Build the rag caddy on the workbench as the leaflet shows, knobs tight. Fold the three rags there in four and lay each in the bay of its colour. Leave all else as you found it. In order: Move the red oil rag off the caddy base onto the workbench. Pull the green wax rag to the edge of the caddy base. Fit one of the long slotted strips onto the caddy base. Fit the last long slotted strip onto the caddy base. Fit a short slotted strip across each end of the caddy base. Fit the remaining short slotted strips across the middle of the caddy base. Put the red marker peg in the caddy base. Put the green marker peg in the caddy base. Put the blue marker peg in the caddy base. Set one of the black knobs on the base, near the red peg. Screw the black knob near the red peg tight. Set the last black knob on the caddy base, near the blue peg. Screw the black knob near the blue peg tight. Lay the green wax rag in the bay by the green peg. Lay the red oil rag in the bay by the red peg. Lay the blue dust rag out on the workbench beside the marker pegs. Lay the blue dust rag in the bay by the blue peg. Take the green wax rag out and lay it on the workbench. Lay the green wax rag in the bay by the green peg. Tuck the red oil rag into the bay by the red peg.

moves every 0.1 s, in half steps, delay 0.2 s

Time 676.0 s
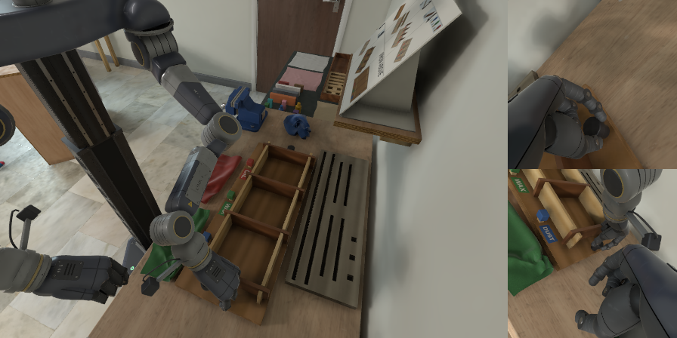C548 R425639294505600501598495517023t515521624i515573626m506543574r490541566l478539559e321586290 L482666295500600500414500551004t508469626i528443624m507456569r490459562l478460556e478611387

Lt500504499i499493500
Lt509508500i491492500
L496496502t515508500i486492500
Lt514504500i487496500
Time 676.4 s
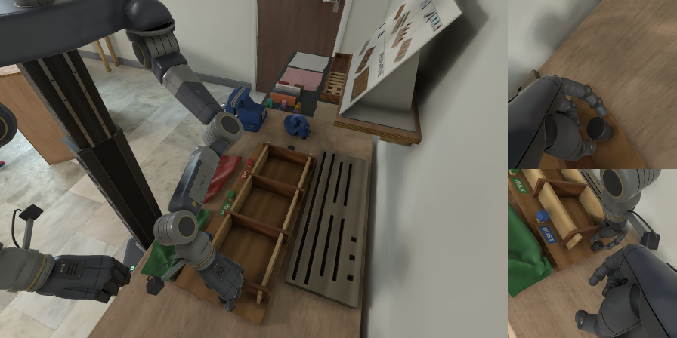C548 R426639294505600501598495517023t515521624i515573626m506543574r490541566l478539559e321586290 L484666296500600500414500551012t501472624i528433625m507456569r490459562l478460556e478611387

Lt508497499i493504500
Lt503488498i498513498
Lt502483496i501518496
Lt498484496i502517496
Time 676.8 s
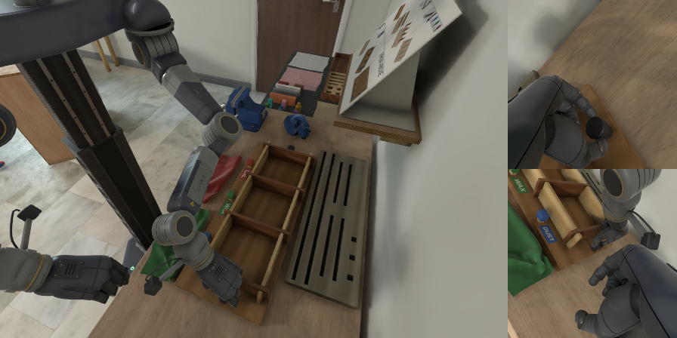C548 R426639294505600501598495517023t515521624i515573626m506543574r490541566l478539559e321586290 L484666296500600500414500551013t515473624i515433625m507456569r490459562l478460556e478611387

Li503516496
Lt497483496i504516495
Lt497482496i505517495
Lt496481496
Lt496480496i504518495
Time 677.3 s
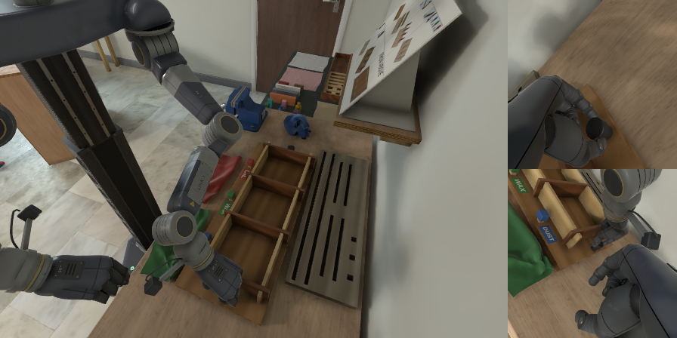C548 R426639294505600501598495517023t515521624i515573626m506543574r490541566l478539559e321586290 L484666296500600500414500551012t514472624i518434625m507456569r490459562l478460556e478611387

Lt495480496
Lt496479496i501519495
Lt497479496
Lt489496498i504501500
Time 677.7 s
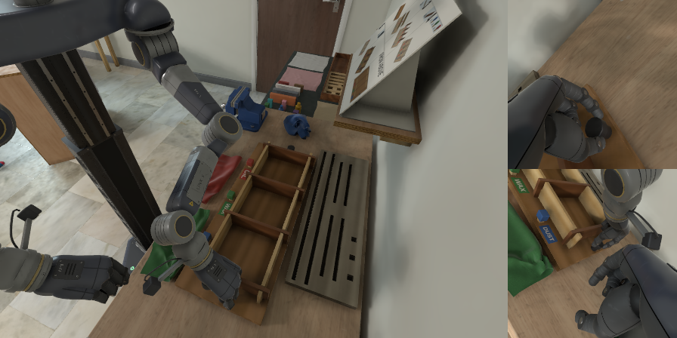C548 R426639294505600501598495517023t515521624i515573626m506543574r490541566l478539559e321586290 L483666295500600500414500551007t510470626i526439625m507456569r490459562l478460556e478611387

Lt487499498i505496500
Lt487500498i505495500
L506500505t497502499i501494500
Lt507506500i494492500
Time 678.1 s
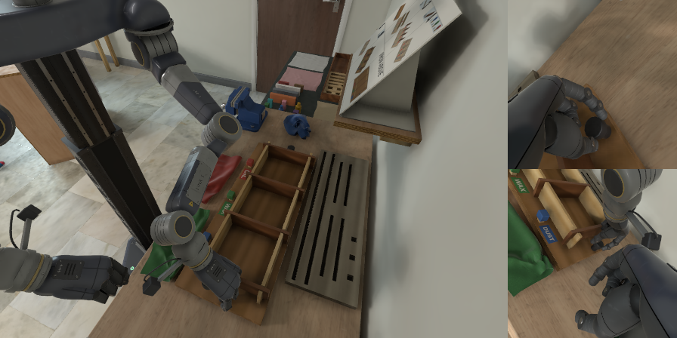C548 R426639294505600501598495517023t515521624i515573626m506543574r490541566l478539559e321586289 L484666296500600500414500550006t497468624i532439625m507456569r490459562l478460556e478611387

Lt514508500i487492500
Lt515507500i485494500
Lt510501500i490501500
Lt505491498i497509498
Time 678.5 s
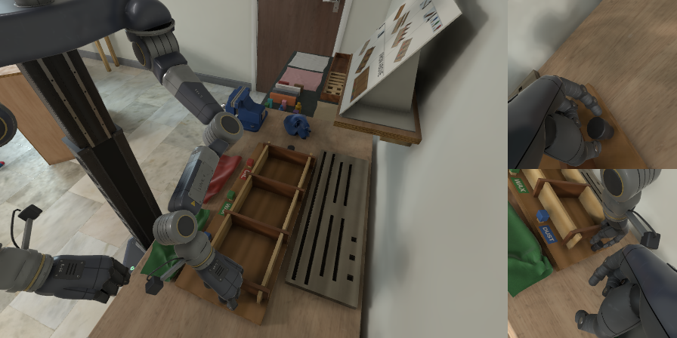C548 R426639294505600501598495517023t515521624i515573626m506543574r490541566l478539559e321586290 L484666296500600500414500551018t510476624i519429625m507456569r490459562l478460556e478611387

Lt502483497i501517497
L500498503t502483496i502517496
Lt498484496
Lt497483495i503516495
Li504517495
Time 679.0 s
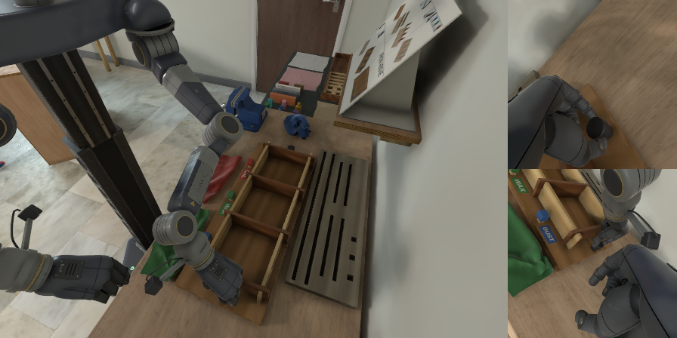C548 R426639294505600501598495517023t515521624i515573626m506543574r490541566l478539559e321586290 L484666296500600500414500551012t514472624i515434625m507456569r490459562l478460556e478611387

Lt497482496i505517495
Lt496481496i505518495
Lt496479496i504518495
Lt496479496i502519495
Lt497479496
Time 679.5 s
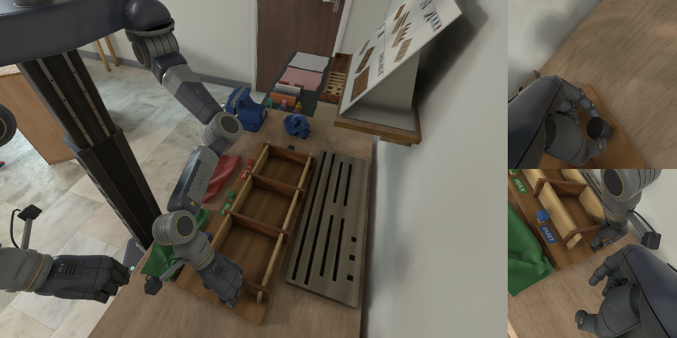C548 R426639294505600501598495517023t515521624i515573626m506543574r490541566l478539559e321586290 L484666296500600500414500550011t513472625i523435625m507456569r490459562l478460556e478611387

Li497516495
Lt489497498i504498500
Lt487500498i505494500
Lt490501498i504493500
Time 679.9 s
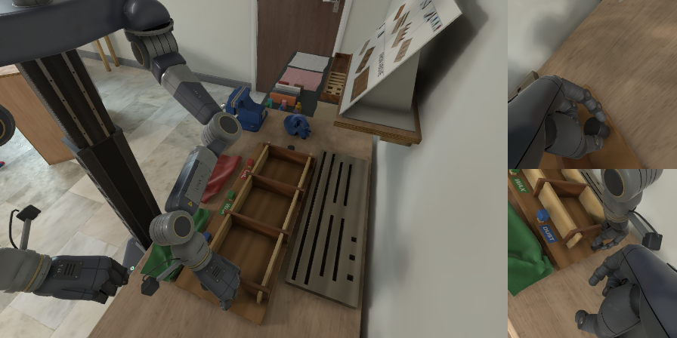C548 R425639294505600501598495517023t515521624i515573626m506543574r490541566l478539559e321586290 L482665295500600500414500551004t508469626i528443625m507456569r490459562l478460556e478611387

Lt501505499i497492500
Lt511508500i490492501
Lt515507500i485493500
Lt513503500i488498500
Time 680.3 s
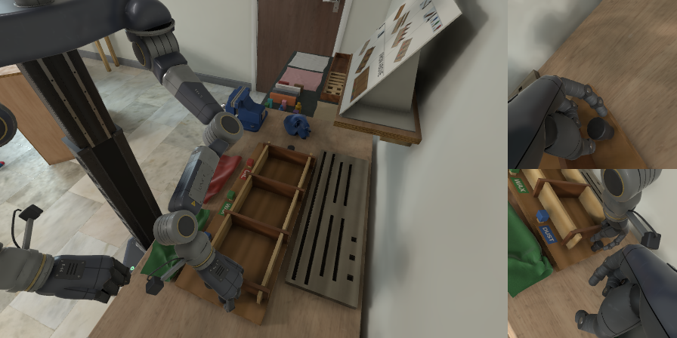C548 R426639294505600501598495518023t515521624i515573626m506543574r490541566l478539559e321586290 L484666296500600500414500551011t500471624i529434625m507456569r490459562l478460556e479611387

Lt507495499i494506499
Lt503486497i499514497
Lt502482496i502517496
Lt498484496i503517496
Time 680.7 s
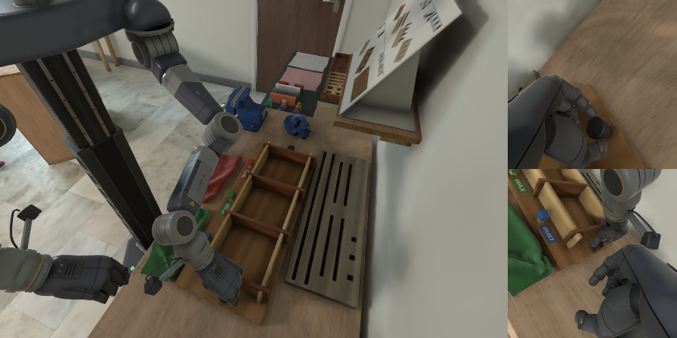C548 R426639294505600501598495517023t515521624i515573626m506543574r490541566l478539559e321586290 L484666296500600500414500551014t515473624i515432625m507456569r490459562l478460556e478611387

Lt497484496
Lt497483496i503517495
Lt497482496i504517495
Lt496481496i504517495
Lt496480496i504518495
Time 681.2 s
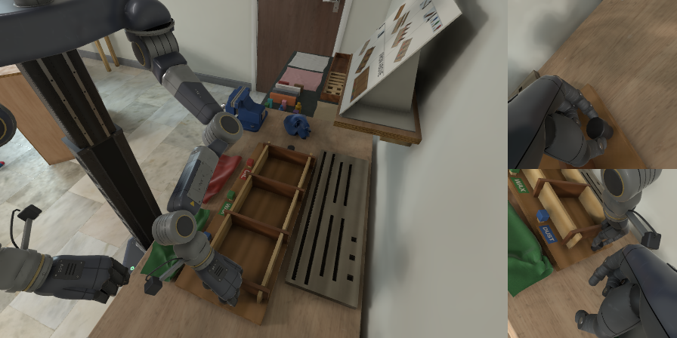C548 R426639294505600501598495517023t515521624i515573626m506543574r490541566l478539559e321586290 L484666296500600500414500550012t514472625i518434625m507456569r490459562l478460556e478611387

Lt495479496i502519495
Li501519494
Lt497479495i499518494
Lt499485497i499511496
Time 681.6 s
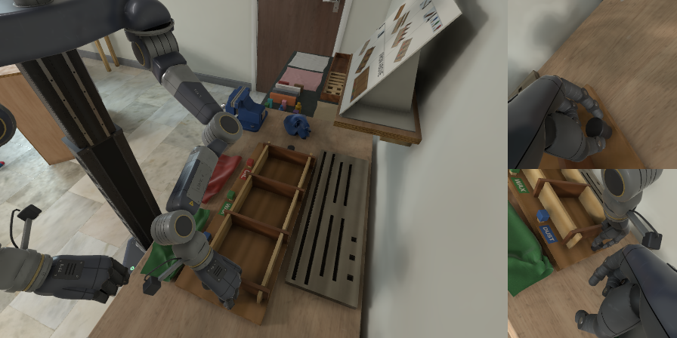C548 R426639294505600501598495517023t515521624i515573626m506543574r490541566l478539559e321586290 L483665296500600500414500551007t510470626i526439625m507456569r490459562l478460556e478611387

Lt493493498i501502499
Lt488499498i505495501
Lt488500498i504494501
Lt497504499i499491501
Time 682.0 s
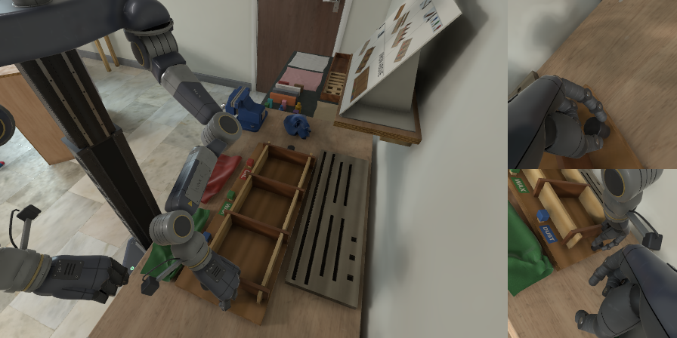C548 R426639294505600501598495517023t515521624i515573626m506543574r490541566l478539559e321586290 L483666296500600500414500551005t503469625i530442624m507456569r490459562l478460556e478611387

Lt508508500i491491500
Lt515508500i486492500
Lt501500500i499500500
Lt499499500i500500501m500500501
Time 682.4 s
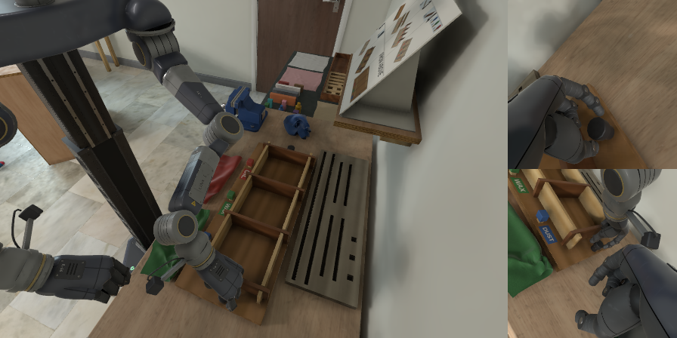C548 R426639294505600501598495517023t515521624i515573626m506543574r490541566l478539559e321586290 L484666296500600500414500551017t507475625i523430625m507456569r490459562l478460556e479611387

Lt506502500i494499500m499501505r500500502l500500502
Li492498500
Lt507505500i495497500r500500502
Li498497500m500500501r500500502l501500501
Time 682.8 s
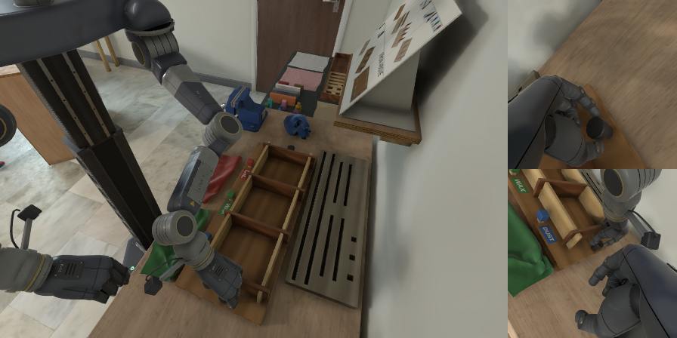C548 R426639294505600501598495517023t515521624i515573626m506543574r490541566l478539559e321586290 L484666296500600500414500551018t513476625i517429626m506457573r490459563l478460558e478611387

hold
L500500503r500500502
L500502503l500501501
hold
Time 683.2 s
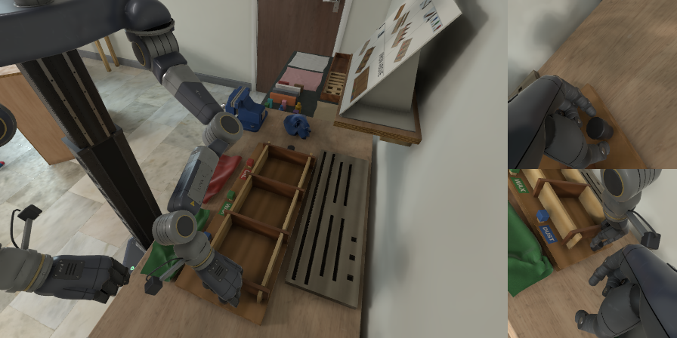C548 R426639294505600501598495517023t515521624i515573626m506543574r490541566l478539559e321586290 L484666296500600500414500551023t515479625i515426626m506457574r490459566l479460559e478611387

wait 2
L499500504
hold
L500500503
hold
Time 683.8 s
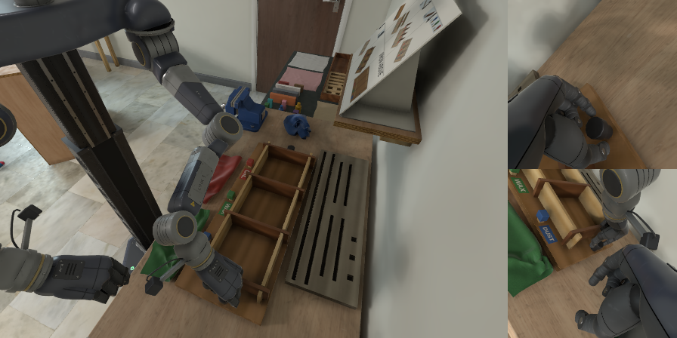C548 R426639294505600501598495517023t515521624i515573626m506543574r490541566l478539559e321586290 L484666296500600500414500551023t515480625i515426626m506457574r490459566l479461560e478612387

L499500501
hold
L500500503
hold
L500500503
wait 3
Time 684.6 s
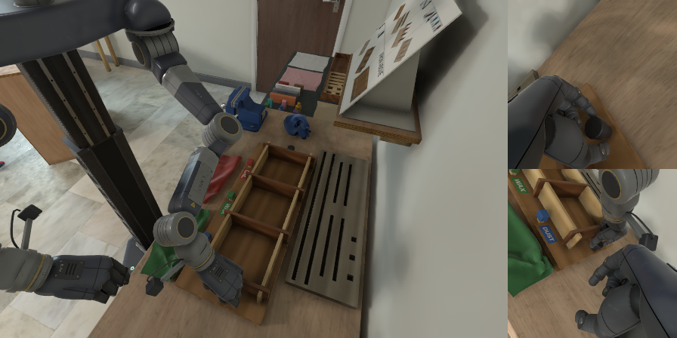C548 R426639294505600501598495517023t515521624i515573626m506543574r490541566l478539559e321586290 L484667296500600500414500551023t515480625i515426626m506457574r490459566l479461560e478612387

L499496504
hold
L500496503
L500494503
hold
L500494503
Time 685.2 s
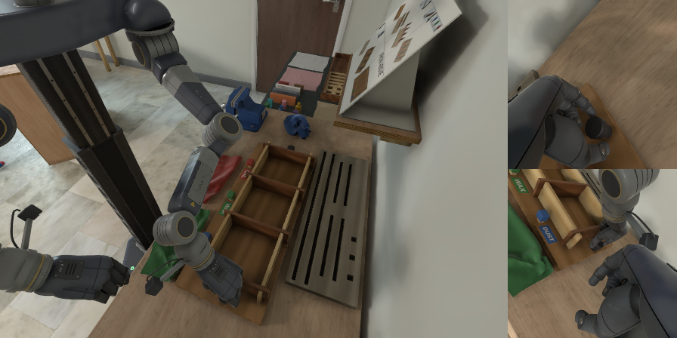C548 R426639294505600501598495517023t515521624i515573626m506543574r490541566l478539559e321586290 L484667296500600500414500551023t515480625i515426626m506457574r490459566l479461560e478612387

hold
hold
hold
Lt500494500i499505500
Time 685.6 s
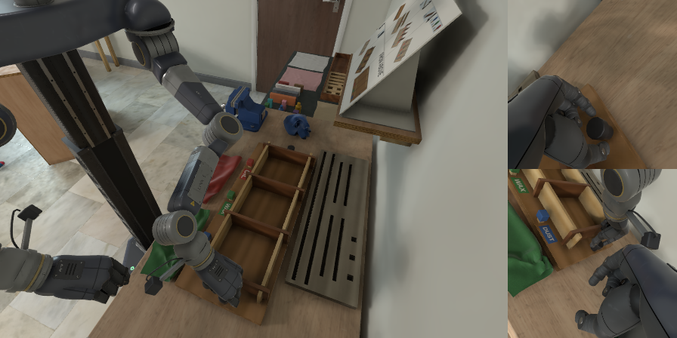C548 R426639294505600501598495517023t515521624i515573626m506543574r490541566l478539559e321586290 L484666296500600500414500551023t515480625i515426626m506457574r490459566l479461560e478611387

hold
Lt500494500i500506500
Lt500495500i500506500
Lt500500499i500506500
Lt500497499i500504499
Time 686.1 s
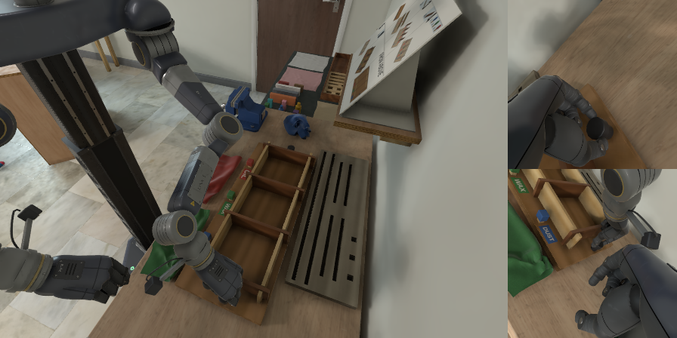C548 R426639294505600501598495517023t515521624i515573626m506543574r490541566l478539559e321586290 L484666296500600500414500551014t515474625i515432626m506457574r490459566l479461560e478611387

Lt501491498i502508498m500500499r500500498l500499499
Lt501485497i502513496m500500497r500500497l501500497
Lt501484496i502515496r500500497l501499497
Lt501484496m500500497r500500497
Lm500500497r500500497l501500498
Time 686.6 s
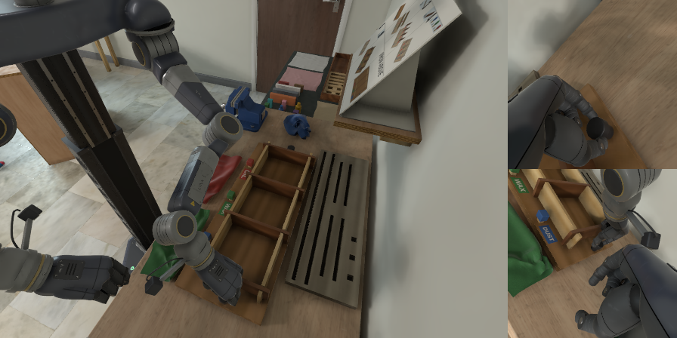C548 R426639294505600501598495517023t515521624i515573626m506543574r490541566l478539559e321586290 L484666296500600500414500551012t515473625i515434626m506457572r490460564l479461557e478611387

Lm500500497r500500497l500500498
Lm500500497r500500497l500500498
hold
Lm500500497r500499497l500499498
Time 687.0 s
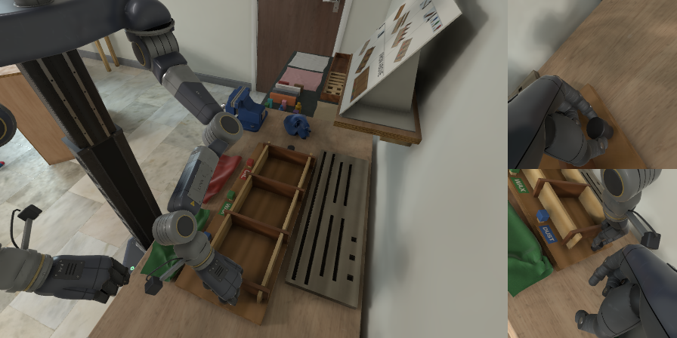C548 R426639294505600501598495517023t515521624i515573626m506543574r490541566l478539559e321586290 L484666296500600500414500551012t515473625i515434626m506457568r490460561l479460555e478611387

hold
Lm500500497r500499498l500499498
hold
Lm500499498r499499499l500499499
hold
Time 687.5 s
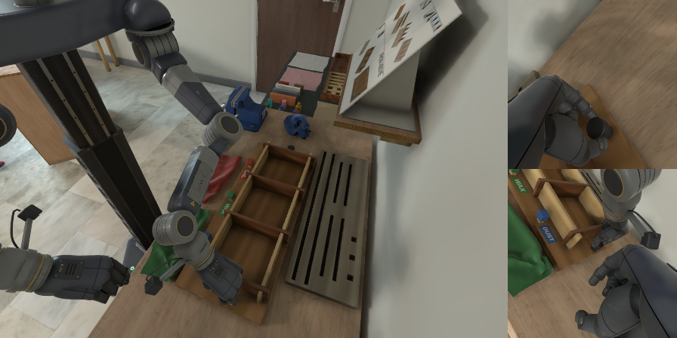C548 R426639294505600501598495517023t515521624i515573626m506543574r490541566l478539559e321586290 L484666296500600500414500551012t515473625i515434626m506456563r490458557l478459551e478611387

hold
L500498503500506500500
L500498503500518500500
L499498504500528500500
L499498504500532500500
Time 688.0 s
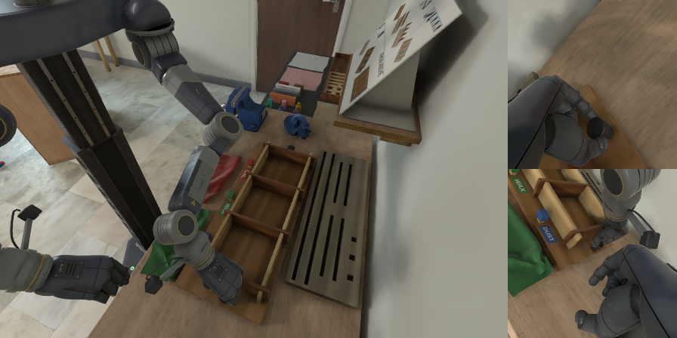C548 R426639294505600501598495517023t515521624i515573626m506543574r490541566l478539559e321586290 L484666296500600501417500556013t516473625i515434626m506456563r490458557l478458551e479612389

L499500501500532500500
L499500501500530500500
L499498501499530501500t496485495m500499500r500499499
L499498501499532501500
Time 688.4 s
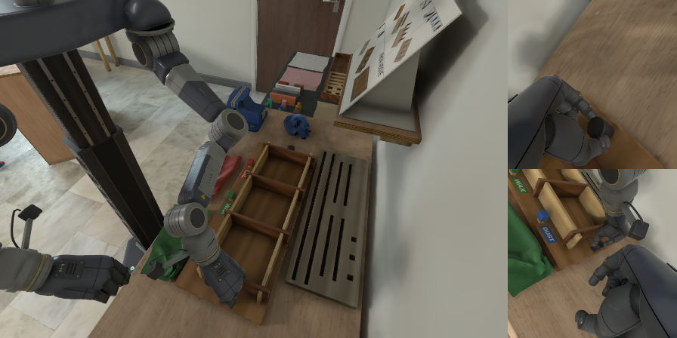C548 R426639295505600501598495517023t515521624i515573626m506543574r490541566l478539559e321586290 L484666296501600501432500573012t519472625i515434626m506456563r490458557l478458551e482613393

L499500501500532500500
L500498503500488500500t494486496i503516495
hold
hold
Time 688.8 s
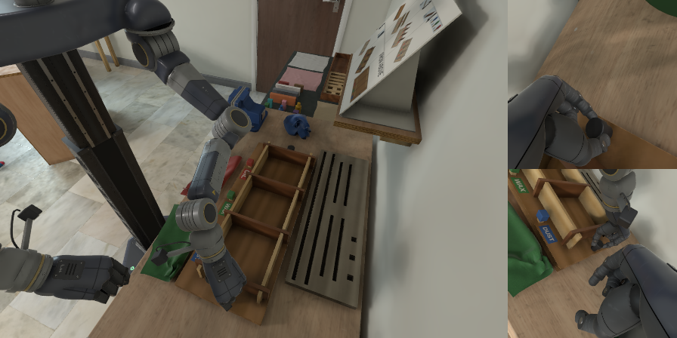C548 R426639294505600501598495517023t515521624i515573626m506543574r490541566l478539559e321586290 L484666296500600501441500580012t518472624i515434626m506455563r490457556l478458551e483613395

hold
hold
L502498504t498492498i501508498
Lt499500500i500501500
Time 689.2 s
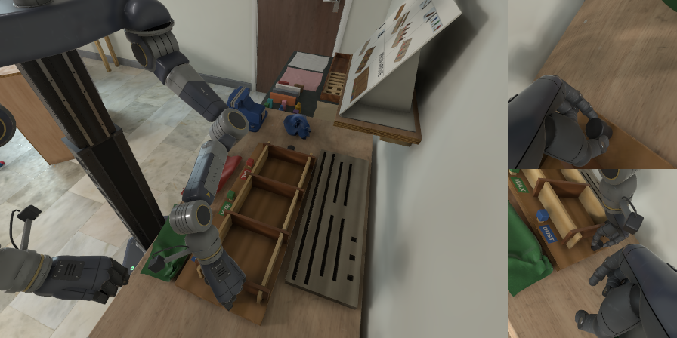C548 R426639294505600501598495517023t515521624i515573626m506543574r490541566l478539559e321586290 L484666296500600501437500578012t517472624i515434626m506455563r490457556l478458551e483613395

Lt500502500i500499500
Lt500503500i500498500
Li500497500
hold
Lt499501500m500501503r500501502l500501502
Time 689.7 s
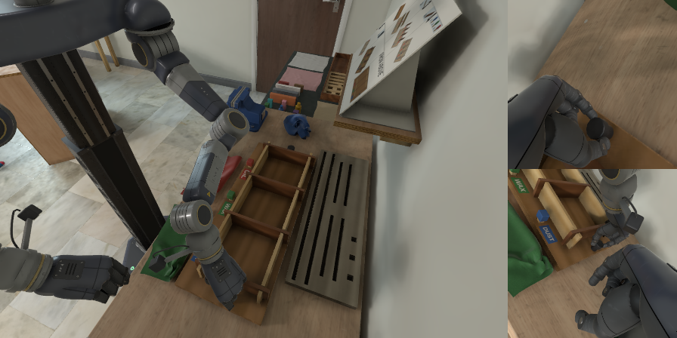C548 R426639294505600501598495517023t515521624i515573626m506543574r490541566l478539559e321586290 L484666296500600501437500578017t517476625i515431626m506455563r490457556l478458551e483613395

Lt498500500m500502507r500501504l501502503
Lt498500500m500502507r500503505l501502506
L497498503m500500506r500501506l500500504
Lm500500502l500500503
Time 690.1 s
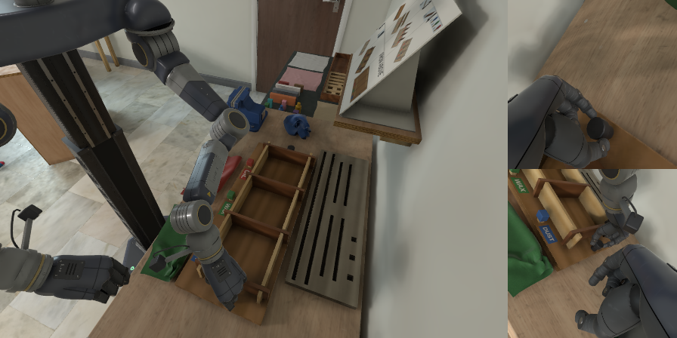C548 R426639294505600501598495517023t515521624i515573626m506543574r490541566l478539559e321586290 L484666296500600501437500578018t516476625i515430626m506457569r490459560l479460555e483613395

Lm500500502r500499503l500500502
Lm500500502r500500502
Lm500500502
L500500503500498500500m500500502r500501501l501500501
L500500503500496500500
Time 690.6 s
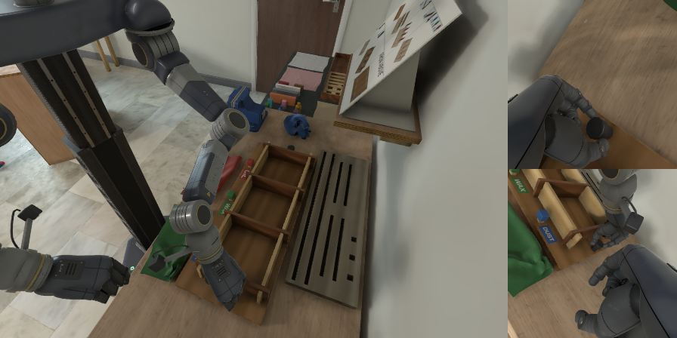C548 R426639294505600501598495517023t515521624i515573626m506543574r490541566l478539559e321586290 L484666296500600501437500578018t515476625i515430626m506457573r490459565l478460558e483613395

L500498503l500501501
hold
hold
hold
Ll501500500
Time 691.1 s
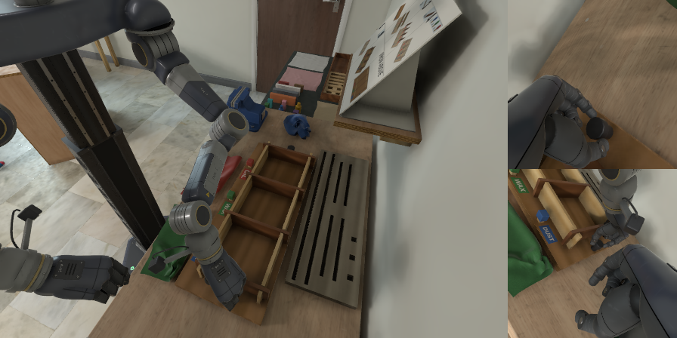C548 R426639294505600501598495517023t515521624i515573626m506543574r490541566l478539559e321586290 L484666296500600501436499577017t515476625i515430626m506457574r490460566l479461560e482613394

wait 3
Lt500495500i500507500
hold
Lt500495500i500508500
Lt500496499i501506498
Lt500490497i501511496m500500498r500499498l500499498
Lt501485496i502516495m500500497r500500497l501500497
Lt501485496i502516495m500500497r500500497l501500497
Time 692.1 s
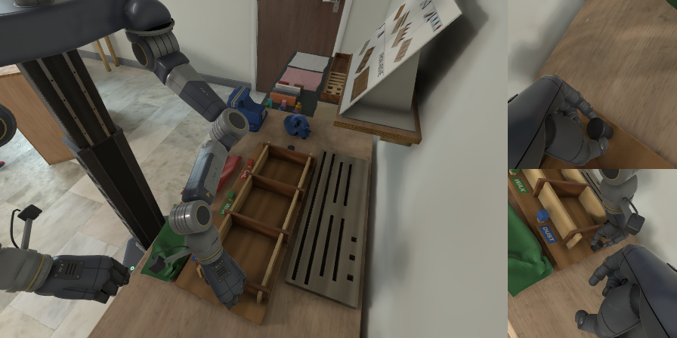C548 R426639294505600501598495517023t515521624i515573626m506543574r490541566l478539559e321586290 L484666296500600501436500577013t515474625i515434626m506457574r490460566l479461560e482613394

Lm500500497r500500497l501500497
Lm500500497r500500497
Lm500500497r500500497l500500498
hold
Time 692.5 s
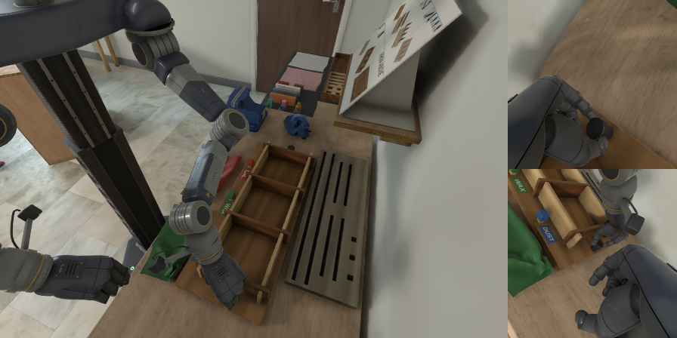C548 R426639294505600501598495517023t515521624i515573626m506543574r490541566l478539559e321586290 L484666296500600501436499577012t515473624i515434626m507457570r490460562l479461556e482613394

Lm500500497r500499497l500500498
hold
Lm500500497r500499498l500499498
hold
hold
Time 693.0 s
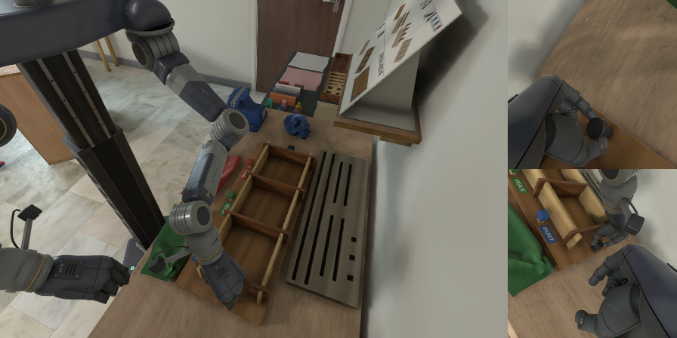C548 R426639294505600501598495517023t515521624i515573626m506543574r490541566l478539559e321586290 L484666296500600501436499577012t515473624i515434626m507457565r490459558l479460553e482613394

Lm500499498r500499499l500499499
hold
hold
Lm500499500r499499499
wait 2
L500498503500504500500
L500498503500512500500
L499498504500518500500
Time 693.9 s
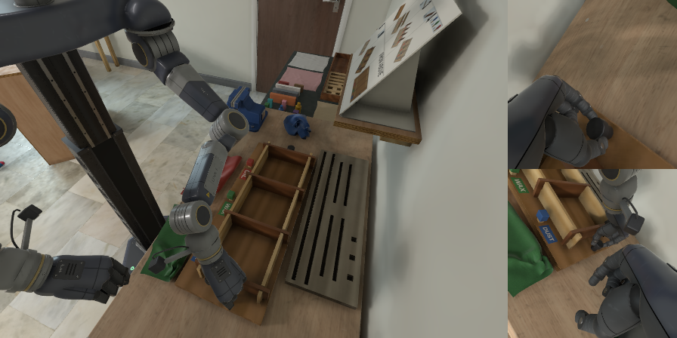C548 R426639294505600501598495517023t515521624i515573626m506543574r490541566l478539559e321586290 L484666296500600501436499577013t515473624i515434626m507455563r490458556l478459551e482613394

L499498504499520501500
L499498504499520501500
L500498503499518499500
L499498501499520499500t497486496r500499500
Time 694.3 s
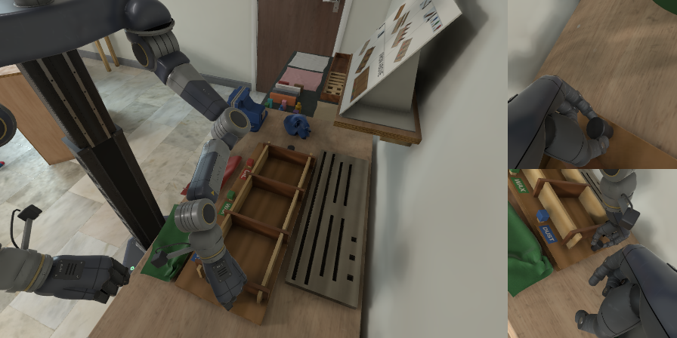C548 R426639294505600501598495517023t515521624i515573626m506543574r490541566l478539559e321586290 L484666296500600501446499584013t518473624i515434626m507455563r490458556l478459551e484613397

L499498501500520500500
L499498501500520500500
L499498501500520500500
L500498503499520501500t495486496
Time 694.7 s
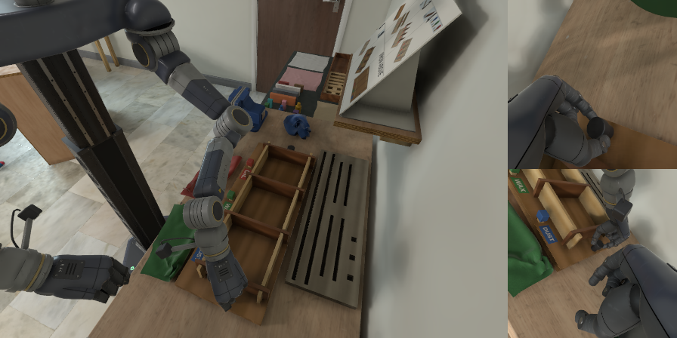C548 R426639295505600501598495517023t515521624i515573626m506543574r490541566l478539559e321586290 L484666296501600501459499591013t519473624i515434626m507455563r490457556l478459551e485613398

L500498503499520501500
L500498503500492500500t493486496
L500498503
hold
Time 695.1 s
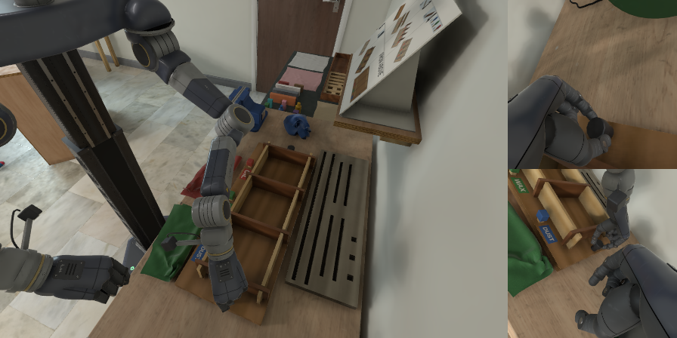C548 R426639294505600501598495517023t515521624i515573626m506543574r490541566l478539559e321586290 L484666296500600500471500596013t520473624i515435625m507455563r490457556l478459551e486613399

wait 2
L500498503t497493498i502508498
Lt499500500i500501500
Lt500501500i500499500
Lt500502500i500497500
